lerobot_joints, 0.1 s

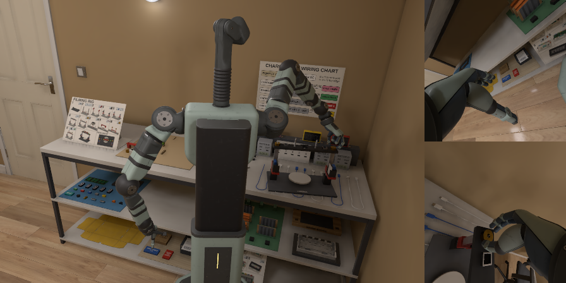R joints 132 16 -44 99 17 -34 81, 311 -599 1013, 1 1 -100, -67 -74 -1, 29, tips 13 19 104, 20 60 105, 5 60 105, -9 35 50. L joints 154 146 -44 65 -26 -1 -131, 167 303 528, 1 -2 -100, -100 0 -1, 81, tips 13 10 103, 18 -89 104, 3 -90 105, -11 -90 102. Torso joints 782. Base. Camera -1050 79 1620, 91 -4 -40, -3 -100 3
{"right_j1.pos": 132.4, "right_j2.pos": 16.1, "right_j3.pos": -44.2, "right_j4.pos": 99.0, "right_j5.pos": 16.9, "right_j6.pos": -34.2, "right_j7.pos": 80.6, "right_grip.pos": 36, "right_thumb_x.pos": 13.0, "right_thumb_y.pos": 18.8, "right_thumb_z.pos": 104.3, "right_index_x.pos": 20.2, "right_index_y.pos": 59.8, "right_index_z.pos": 105.1, "right_middle_x.pos": 5.0, "right_middle_y.pos": 60.5, "right_middle_z.pos": 105.0, "right_ring_x.pos": -8.5, "right_ring_y.pos": 35.0, "right_ring_z.pos": 50.2, "left_j1.pos": 154.4, "left_j2.pos": 146.0, "left_j3.pos": -44.5, "left_j4.pos": 64.8, "left_j5.pos": -26.0, "left_j6.pos": -1.2, "left_j7.pos": -130.7, "left_grip.pos": 100, "left_thumb_x.pos": 12.6, "left_thumb_y.pos": 10.3, "left_thumb_z.pos": 103.3, "left_index_x.pos": 17.7, "left_index_y.pos": -89.0, "left_index_z.pos": 104.3, "left_middle_x.pos": 3.4, "left_middle_y.pos": -89.5, "left_middle_z.pos": 105.3, "left_ring_x.pos": -10.5, "left_ring_y.pos": -90.1, "left_ring_z.pos": 102.1, "t1.pos": 782.5, "forward.pos": 0.0, "left.pos": 0.0, "turn_left.pos": 0.0}

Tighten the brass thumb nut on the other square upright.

{"right_j1.pos": 136.3, "right_j2.pos": 13.8, "right_j3.pos": -49.2, "right_j4.pos": 110.3, "right_j5.pos": 7.8, "right_j6.pos": -11.5, "right_j7.pos": 60.6, "right_grip.pos": 37, "right_thumb_x.pos": 12.4, "right_thumb_y.pos": 18.1, "right_thumb_z.pos": 104.3, "right_index_x.pos": 20.3, "right_index_y.pos": 60.0, "right_index_z.pos": 105.1, "right_middle_x.pos": 5.0, "right_middle_y.pos": 60.6, "right_middle_z.pos": 105.0, "right_ring_x.pos": -8.5, "right_ring_y.pos": 34.0, "right_ring_z.pos": 54.0, "left_j1.pos": 154.4, "left_j2.pos": 146.1, "left_j3.pos": -44.5, "left_j4.pos": 64.7, "left_j5.pos": -26.0, "left_j6.pos": -1.3, "left_j7.pos": -130.7, "left_grip.pos": 100, "left_thumb_x.pos": 12.6, "left_thumb_y.pos": 10.3, "left_thumb_z.pos": 103.3, "left_index_x.pos": 17.7, "left_index_y.pos": -89.0, "left_index_z.pos": 104.3, "left_middle_x.pos": 3.4, "left_middle_y.pos": -89.5, "left_middle_z.pos": 105.3, "left_ring_x.pos": -10.6, "left_ring_y.pos": -90.1, "left_ring_z.pos": 102.1, "t1.pos": 782.8, "forward.pos": 0.0, "left.pos": 0.0, "turn_left.pos": 0.0}
